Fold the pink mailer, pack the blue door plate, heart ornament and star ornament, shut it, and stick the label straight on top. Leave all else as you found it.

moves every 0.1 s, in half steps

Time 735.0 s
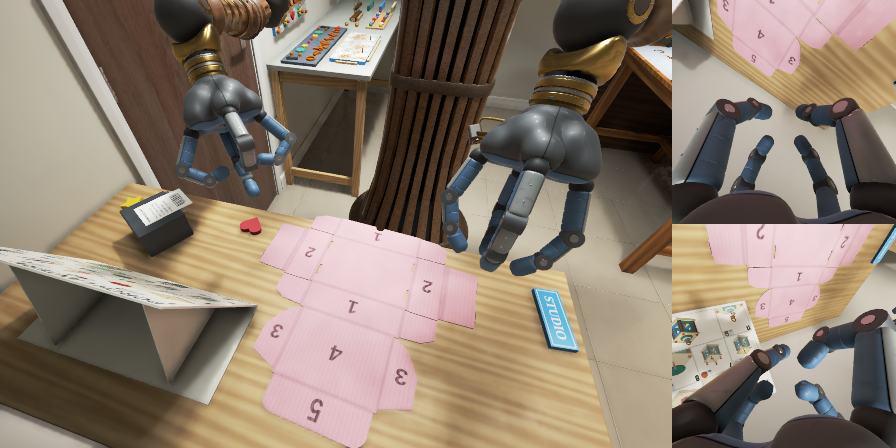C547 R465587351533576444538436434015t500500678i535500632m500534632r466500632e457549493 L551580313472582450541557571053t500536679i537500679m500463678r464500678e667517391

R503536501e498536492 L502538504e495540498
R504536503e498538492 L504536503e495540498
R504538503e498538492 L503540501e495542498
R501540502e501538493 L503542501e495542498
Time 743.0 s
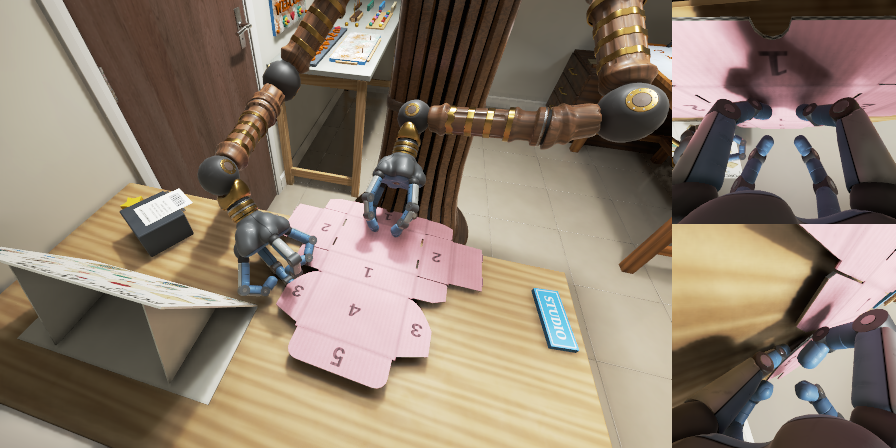C547 R479645340555564446546423455015t500499679i535500632m500534632r466500632e462592481 L530638377473559424581557516054t500537679i537500679m500463678r463500678e645572394

L484518486e485508505
R508498503500502496500t500501499 L495518496e491506505
R515496503501508488500t500502499 L500514500
R521494505498504483500 L500512500500500500500
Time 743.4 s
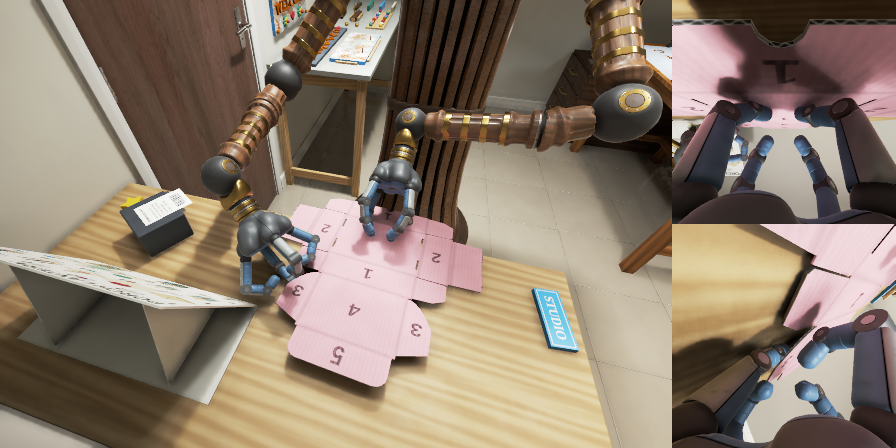C547 R481645341557561445540421454016t500499679i535500632m500534632r466500632e463593481 L529640376472557423580558514050t500533677i535498678m500463678r463500678e643573395

R523490511494488480500t500502499
R525484514490474485500t500502499 Lt500505502i503503501
R526478516487468491500 Lt500506503i504504502
R525474519484472499500t500502499 Lt500507503
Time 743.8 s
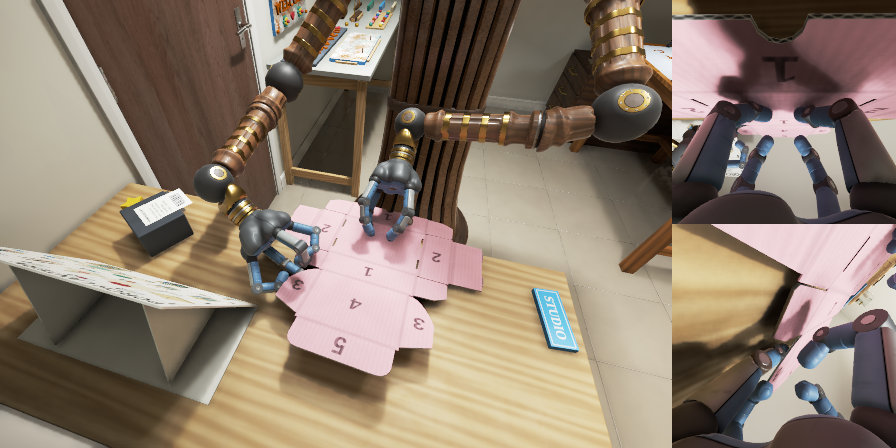C547 R486642343570552451539415465016t500499679i535500632m500534632r466500632e464592478 L529640376472558423581558514050t500533677i534498678m500463678r463500678e643573395

R525466523478482509500t500503498 Li505505502
R528464528473490518500 Lt500509504i506505502
R532464531471492522500t500505497e509530554 Li507505502
R531466527471490522500t500505497 Lt500511505i508506503
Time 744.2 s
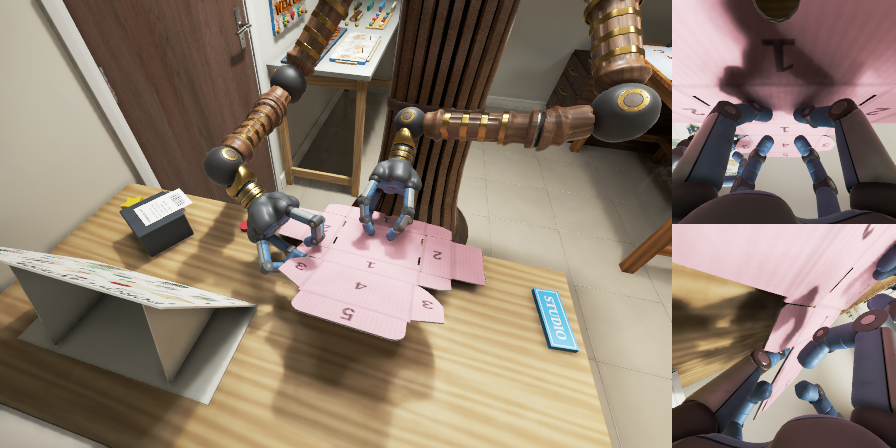C547 R490634349568550447553416488015t500499679i535500632m500534632r465499632e465597487 L529639376473557423581557514049t500532677i534498678m500463678r463500678e642573395

R527472522471486522500t500504498 Lt500512505
R530480523472484523500t500504498 Lt500513506i508506503
R529484526472486523500 Lt500514506i509506503
R528488528471488522500r500502502 Lt500515506
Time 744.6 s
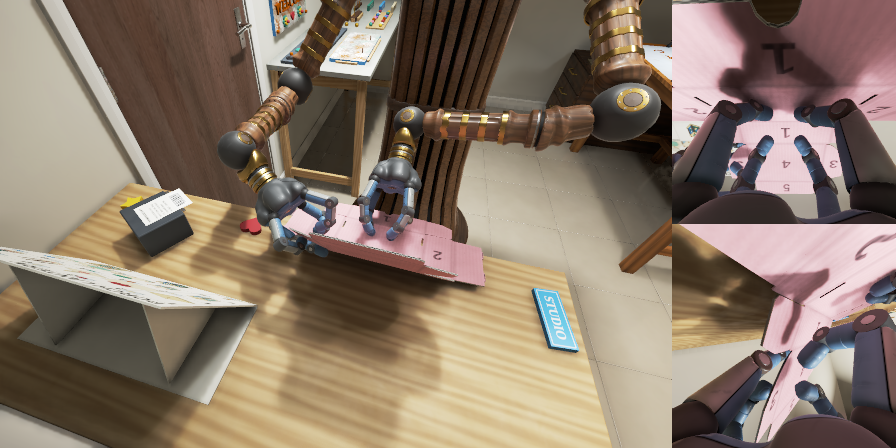C547 R494630354565549442566426512014t500501678i535500632m500534632r466499632e469602495 L528639376473557423581557514050t500533678i534500678m500463678r463500678e642573395

R522488529469490523500r500502501 Lt500515505i510506503
R522490534468494521500t500503499e541534549 Lt500515505
R524494539468496521500e557540554 Lt500516505i511505503
R526498543473498518500r500499499
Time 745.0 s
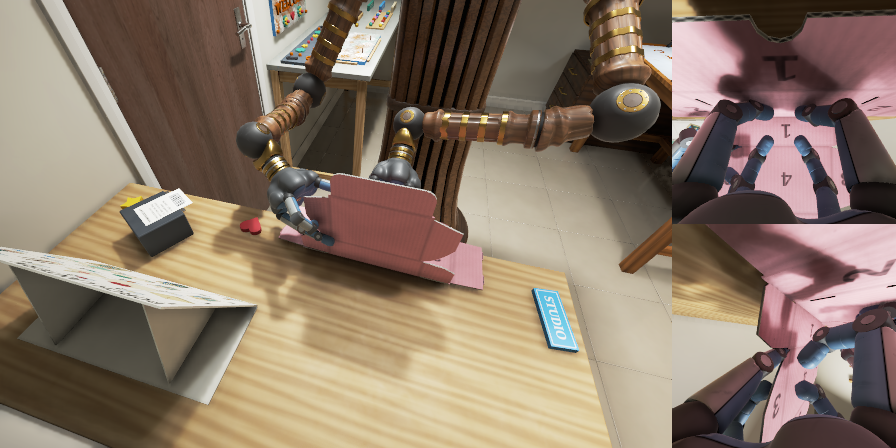C547 R498628361560545434576442530015t500499680i535500632m500534632r466501633e479610506 L528639376473557423581558514052t500535678i534501678m500463678r463500678e642573395

R529500544481502512500t500503498 Li512504503
R527502540493504504500 Lt500516504
R524506535509498495500 Li513504503
R516510528520494490500t500503498 Li513503503
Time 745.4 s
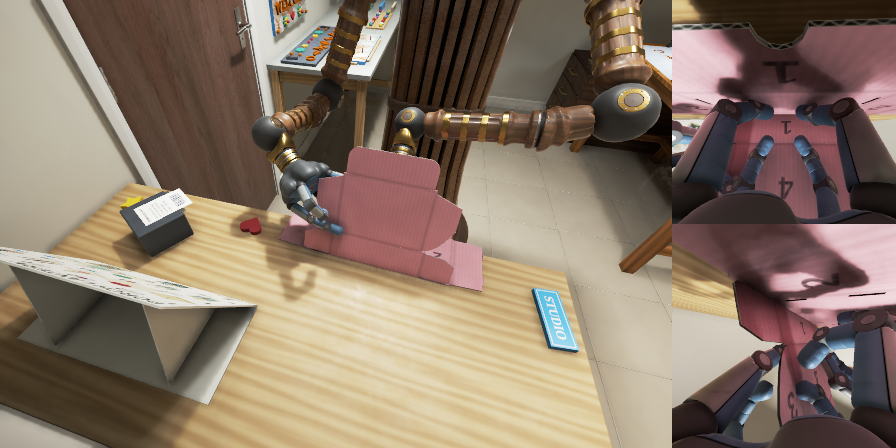C547 R502629368559544432577445531015t500500679i535500632m500534632r466500632e494617513 L528639376472557423580558514053t500536679i535501678m500463678r463500678e642573395

R511510517520492490500 Li513503503
R507502505509496495500 L504514500i513502503
R503494496493504504500t500505498m497500500 Li514502503
R496488484483506511500
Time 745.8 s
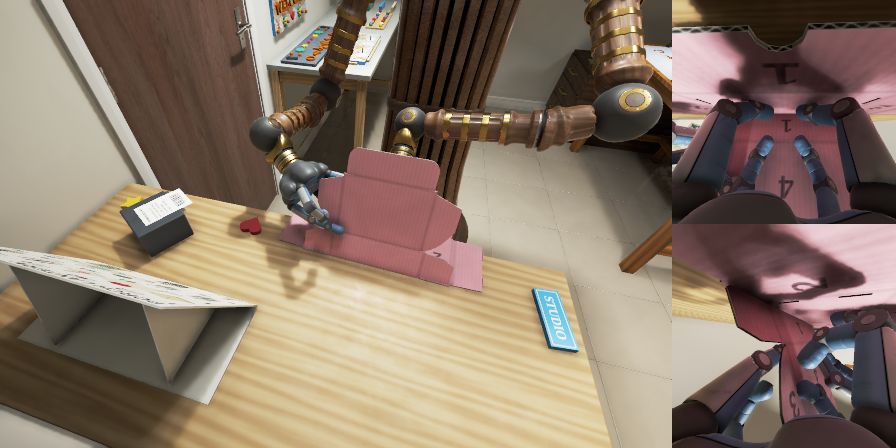C547 R502630369560545434576443531016t500499679i535500632m501534632r466500632e492616513 L528639375472558423580558514054t500537679i535501679m500463678r463500678e643573395

R487486466485502510500t500505497m497500500 Li514501503
R482488460495494503500t500503498 Lt500513504i514501503
R477492464511486495500t500502498
R478496471521482489500t500499500m501500500 Lt500512504
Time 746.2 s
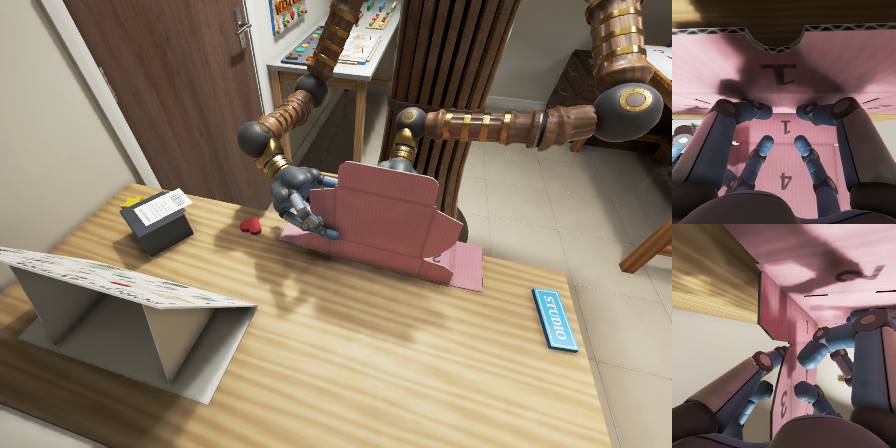C547 R499628363563545437575444535012t500503677i535500632m499534632r466500632e481611507 L528639375472558423580558514054t500537679i536500679m500463678r463500678e643573395

R479496472527480486500
R480496474529480485500e414426414 Lt500511504
R476498474530480489500 Li514502503
R470498477531486491500t500501500
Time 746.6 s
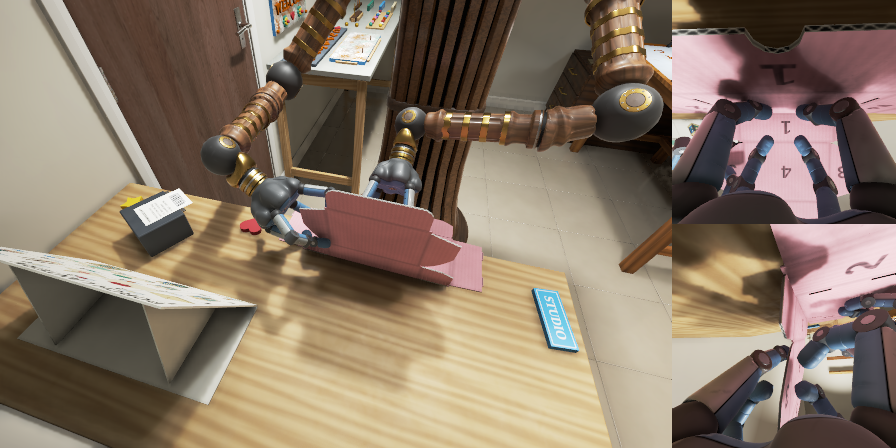C547 R494628357577549461562428531013t500502677i535500632m500534632r466500632e462596489 L528639375472558423580558514054t500537679i536500679m500463678r463500678e643573395

R461492481532494493500
R452486489532500497500t500500501 Lt500510503
R444478495530506502500t500499501
R442472500527512504500t500499501
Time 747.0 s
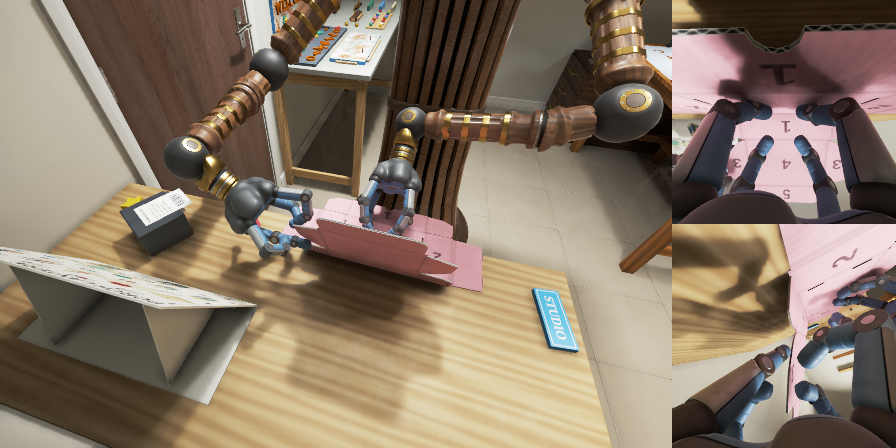C547 R483625355578556472560421512014t500501679i535500632m500534632r466500632e455583477 L528639375472558423580558514054t500537679i536500679m500463678r463500678e643573395

R442468509523516506500t500499500e467462497
R444464517521516505500e466466508 Lt500509503
R445462519519516506500e468468512
R454468516516514505500
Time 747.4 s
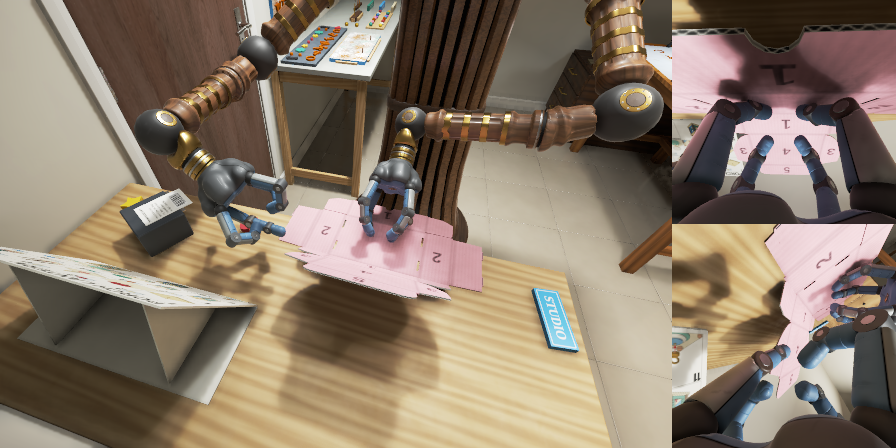C547 R471619358573562471563423494015t500500679i535500632m500534632r466500632e447576479 L528639375472558423580558514054t500537679i536500679m500463678r463500678e643573395

R478482509
R497496504503500501500
hold
Lt500508503
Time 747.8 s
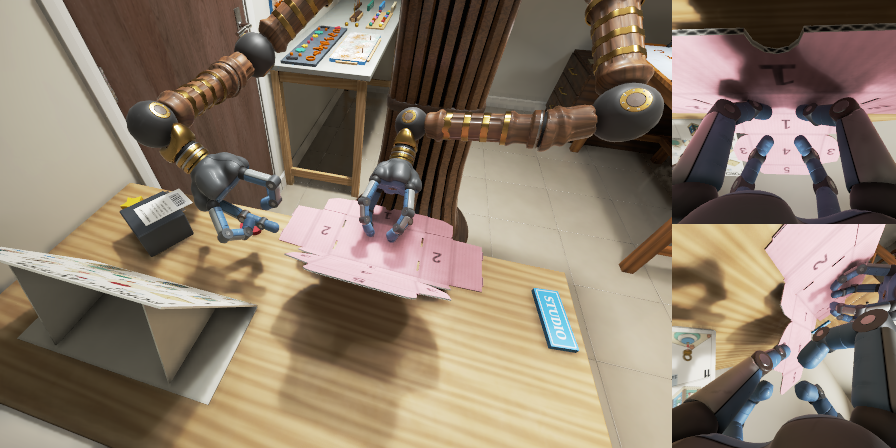C547 R468617359571564472564424489015t500500679i535500632m500534632r466500632e446575479 L528639375472558423580558514053t500537679i536500679m500463678r463500678e643573395

R505498511501504502500 L502508499500498500500i514503504
R513496538507516505500 L504492494505494497500
R520492562512526510500 L506482490512492494500
R525490570514530511500e501540589 L507486487522496491500
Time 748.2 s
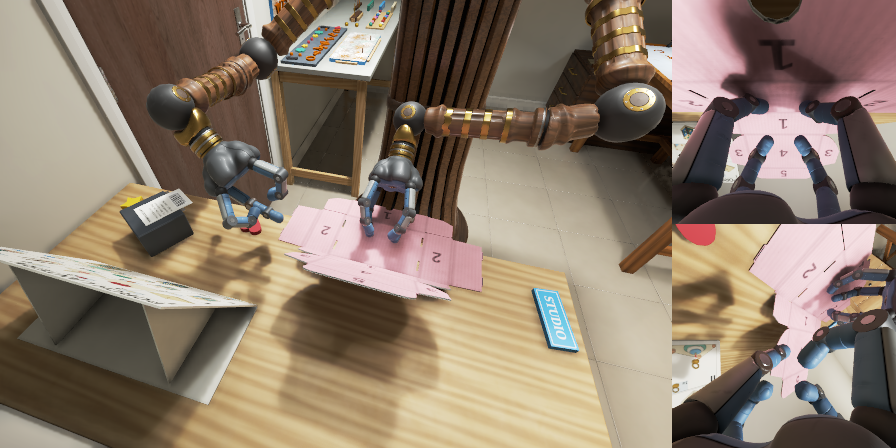C547 R470616368563570466565429475015t500500679i535500632m500534632r466500632e446580491 L529637374476564427581554521061t500544681i546502682m500463678r464500678e643572395

R529490570513530509500e505534580 L509494487529498490500t500496499i504501501
R531494570513528509500e510532573 L510498484533500490500t500493497i498500499
R531496570513528509500e516528566 L510498484533500490500i493499498
R531496570513528509500 L510498484533500490500i491499497
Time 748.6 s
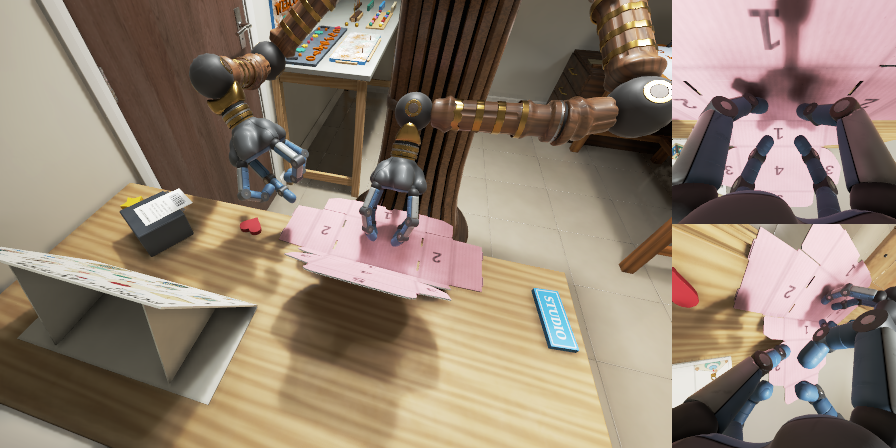C547 R476615382550577460562437454015t500500679i535500632m500534632r466500632e448588509 L531638371482581445585541533055t500538679i544501681m500463678r463500678e645568392

R534500570513528509500 L510500484533500490500i491498498
R548512572513528507500 L510500484533500490500t500499500i494499498e494480488
R565526570510528506500 L509500482533500490500e487480488
R577536568509528504500 L507500483533500490500e484482490
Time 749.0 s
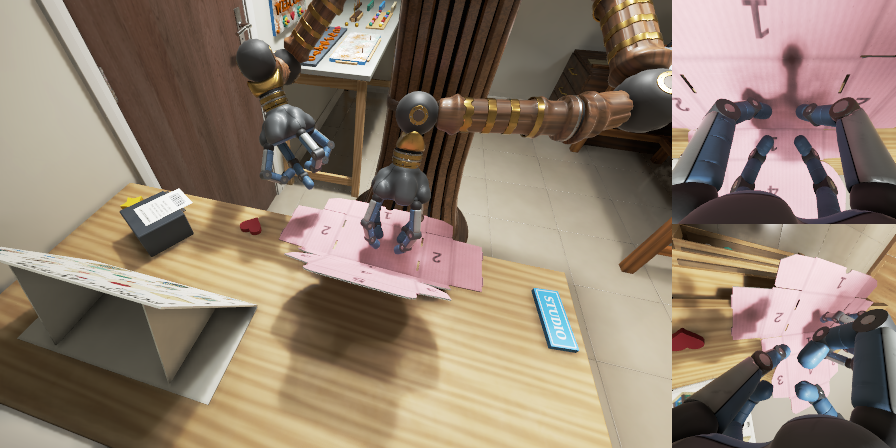C547 R485618396537582457554443438015t500500679i535500632m500534632r466500632e458598523 L532638368488593464587527540054t500537679i537500679m500463678r463500678e645564390

R585540565508528503500 L508502485533500490500e480484492
R587544561508528503500e572542553 L508502485531500491500
R587544557509526504500e527508553 L506502486531500491500
R586548555509526504500e478476545 L506504486531500491500
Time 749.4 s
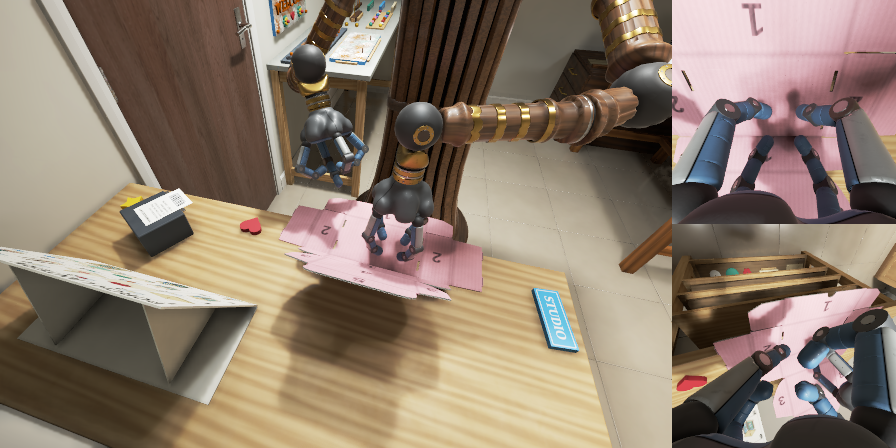C547 R505628410524585453539447424015t500500679i535500632m500534632r466500632e473606537 L534639365496599490589507545054t500537679i537500679m500463678r463500678e640561388

R584552547506528504500e455464530 L503510487527500491500
R580558533503530501500e456470511 L501522488515500495500
R576558522499530498500e465478493 L501528493
R571560516496530497500e473486478 L503526496
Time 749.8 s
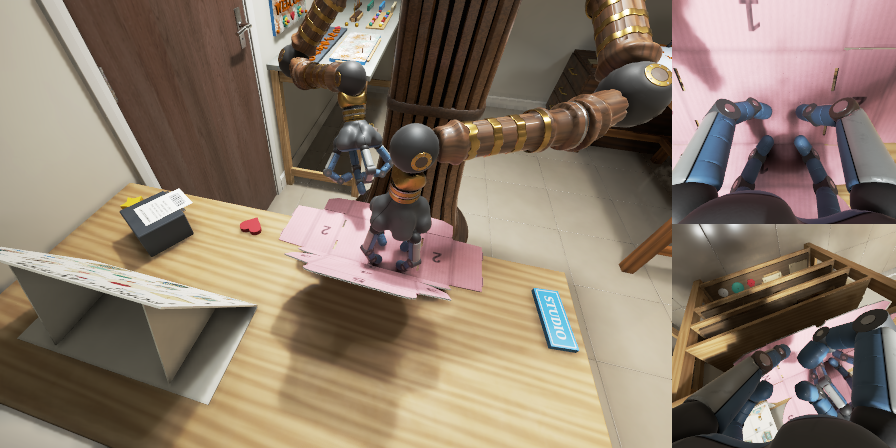C547 R521641416512586450520448417015t500500679i535500632m500534632r466500632e464600542 L534644363500600501589500545053t500537679i537500679m500464678r464500678e635561389

R562558507496526497500e481492467 L503518501
R539552493495516498500e483494466 L503520501
R519542479495508498500e480492465 L503522501t500501501m500499501r499500501
R503526467495502498500e473488460 Lt500498499i496500499m500504499r503500499
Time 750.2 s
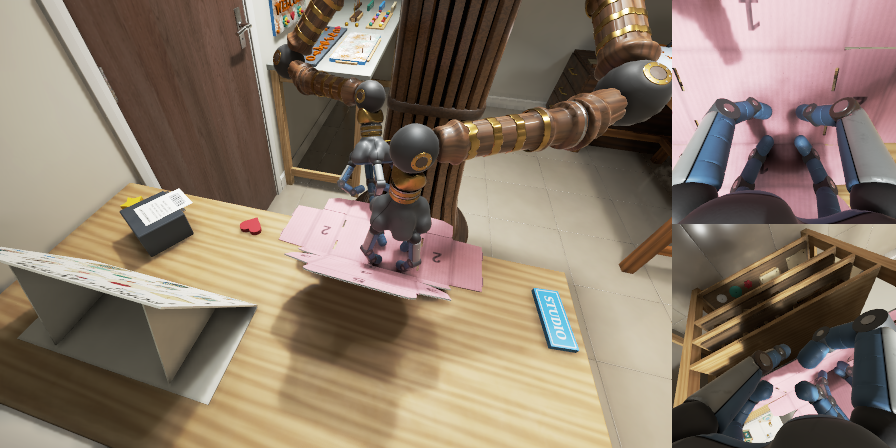C547 R528651413507583445510445417015t500500679i535500632m500534632r466500632e460598535 L534644363500600500589500545053t500537678i537500678m500464678r464500678e634561389

R495508464495500498500e470484459 Lt500494498i491500497m500508497r508500497
R496494475495500498500e474482471 Lt500491497i487500496m500512496r512500496
R497480486e479486481 Lt500490497i487500495m500512495r513500495
R499468494496500500500 Lr508500497
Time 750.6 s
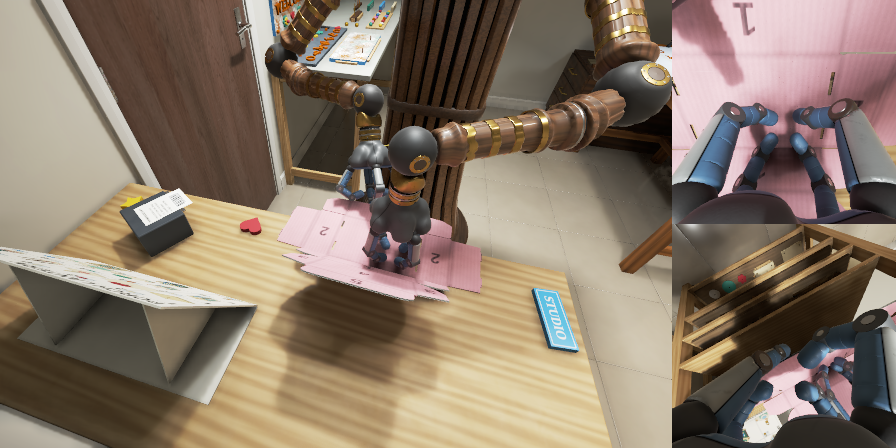C547 R527649408507582443510442419016t500499679i535500632m500534632r466500632e455595528 L534645363502600501589498545033t500529675i524500674m500476673r476500674e633561389

R501462497 Lt500507504i511500505m500489505r489500505
R500458496 Lt500511506i514500506r486500506
R498460492t500503498 Lt500513506i514500505m500487505r487500505
R498462487t500505497 Lt500513505i512499504m500488504r488499504
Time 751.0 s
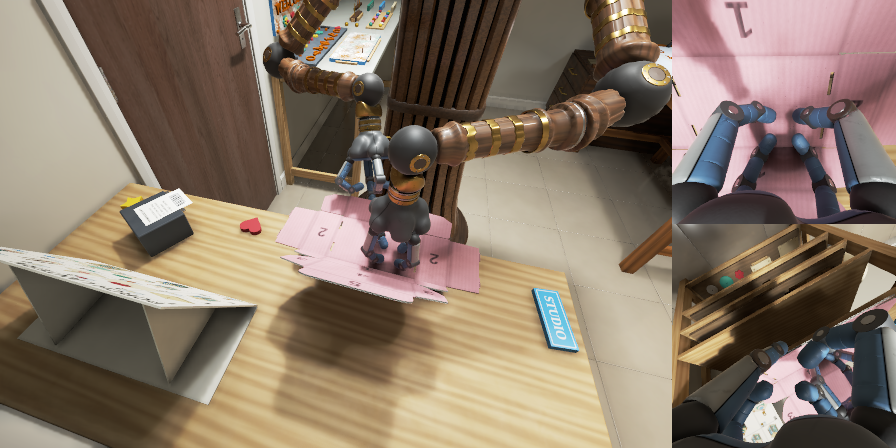C547 R526641407507581442510441420020t500494681i535500632m500534632r466500632e454594526 L534644363500600500589499545041t500530676i530501676m500470676r470501676e633561389

R497464481t500507496 Lt500514505i512499504m500488504r488499504
R495468478 Lt500514506i512499505m500488505r488499505
R493470472t500508496 Lt500514506i512499505m500489505r488499505
R491476469t500508496 Lt500514505i512499504m500489504r489499504
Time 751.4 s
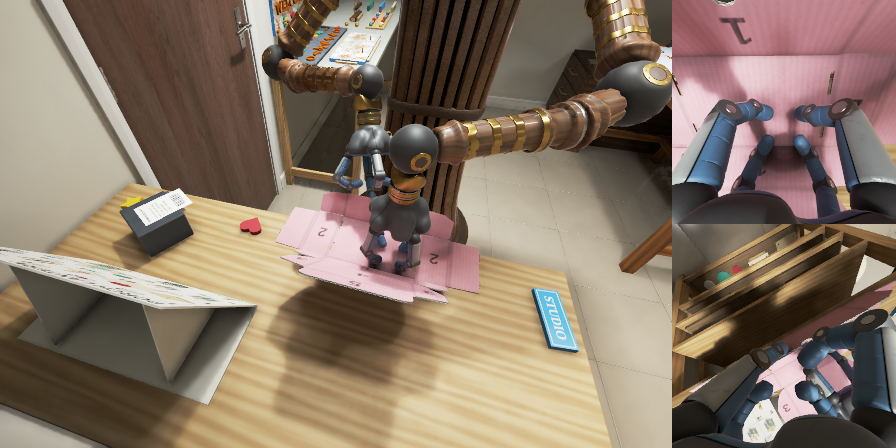C547 R525635401507581442510441420019t500495681i535500632m500534632r466500632e454594522 L533644363500600500589500545050t500535678i535500678m500465678r465500678e634561389

R489482465t500509496e508508476 Lt500514505m499489504r489499504
R488488463t500510495e520516481
R490492467t500510495e517514485 Li510499503r490499503
R495496478498498501500t500507496e508506489 Lt500513504i508499503r490499503
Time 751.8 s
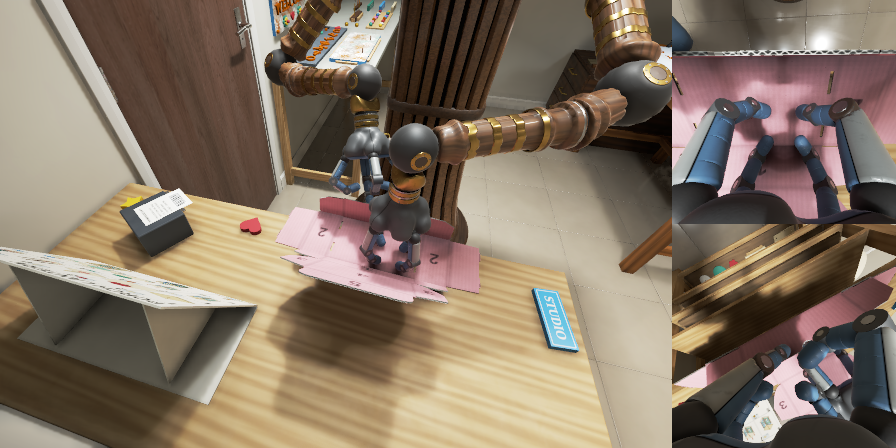C547 R523633395508581442510442419014t500501679i535500632m500534632r466500632e456596517 L533644363500600500589500545054t500536679i539500679m500463679r463500679e634561389

R499500498498494501500
R503504523498482501500t500505496
R504508538497470499500t500505497 Li506500503r492499503
R503512537497466499500t500503498 Lr493499503
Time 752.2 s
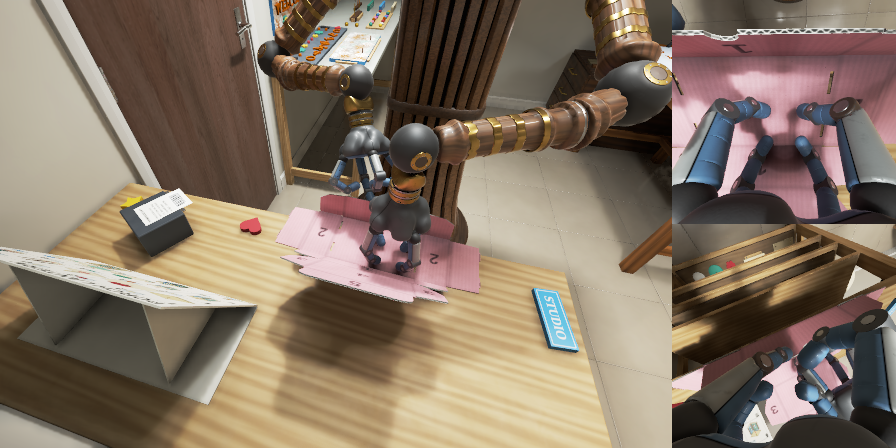C547 R523634400517580443522440423010t500505676i535500632m500534632r466500632e451591521 L533644363500600500589500545057t500538679i539500679m500462679r461500679e634561389

R500516531497464499500t500501499 Li505500503
R500518527499464498500t500499500 Lt500510503i505500502m500493502
R498522523499464498500t500498501 Lt500509503i504500502r495499502
R497524521499464498500 Lm500494502
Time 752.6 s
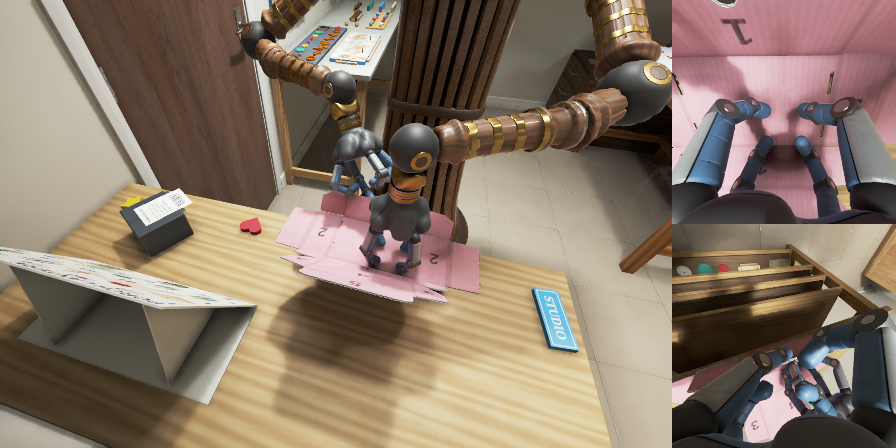C547 R524638405531579448541439433011t500504676i535500632m500534632r466500632e440579524 L533644363500600500589500545058t500539680i539500680m500461680r461500679e634561389

R498520519499470498500 Lt500508503m500495502
R499512512t500497502 Lt500507503i503500502r496499502
Lt500506502i503500501m500496502
Li502500501r497499502
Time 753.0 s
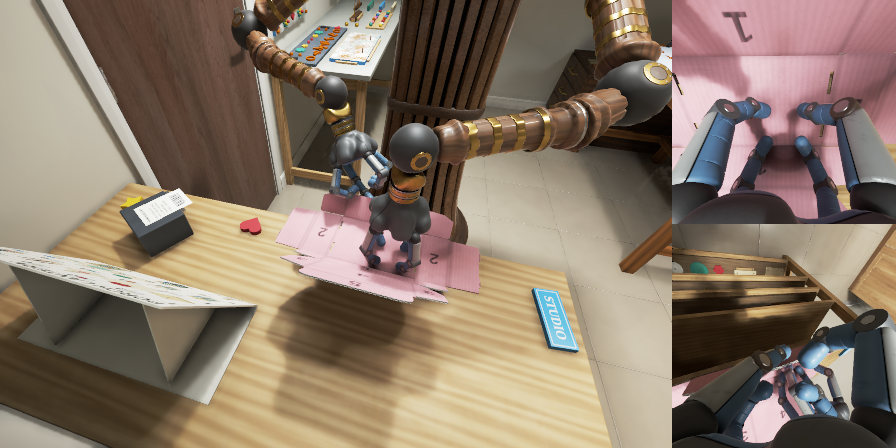C547 R524640407537579451547438437014t500501678i535500632m500534632r466500632e434571523 L533643363500600500589500545058t500539680i539500680m500461680r461500679e634561389

Lt500505502
Lm500497502
Lt500504501i501500500m500498501r498499501
R500500500
Lt500503501
R502500499 Lt500502501i500500501m499499500r499500501
R502500499
Lt500501501i499500500
R500498500 L505522504m499500500r500500501
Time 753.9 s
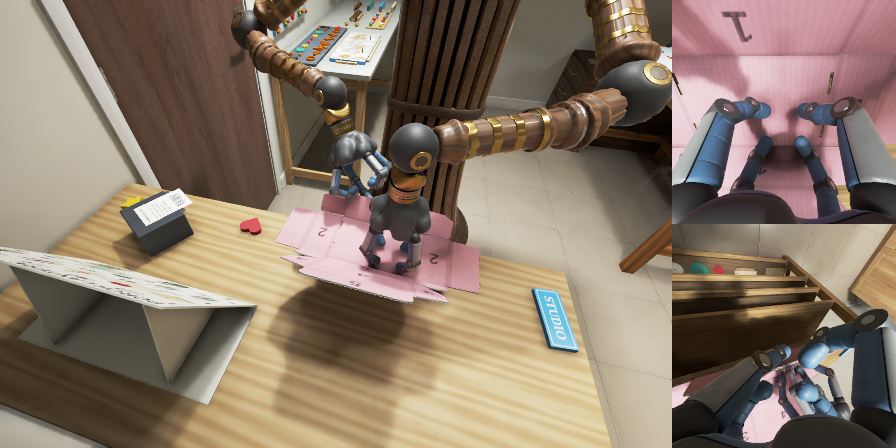C547 R523640407537579451547438437014t500500678i535500632m500534632r466500632e434571523 L534644363500600500589500545058t500539679i539500679m500461679r461500679e634561389

R495478503501498502500 L509508504t500501501i498501500m499501501
R487452505504498503500 L515486503t500503501i501501501m499499501r498500501
R486444503 L522468500501504502500t500510500i507501500m499493500r491501500
R488450499504500503500 L526456498501508502500t500513499i513500499m500487499r487501499
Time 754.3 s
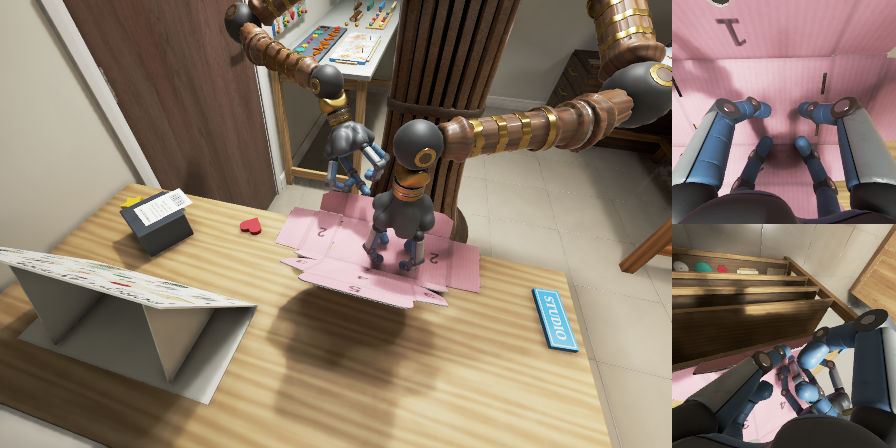C547 R520633407536580452548440436015t500500679i535500632m500534632r466500632e431565522 L536641363500600500590500544064t500543680i540500680m499459680r459500680e637560388

R488468477507502505500 L531456500501516502500t500514499i516500499m501484499r484500499
R482486446508506507500 L537458497501522502500t500514499i518500499m501483499r484500499
R480500429508508507500 L539462493504522503500t500515500i518500500m501483500r483500500e535476489
R481508427510508506500 L541464493505522502500t500517500i518500500m500482500r482500500
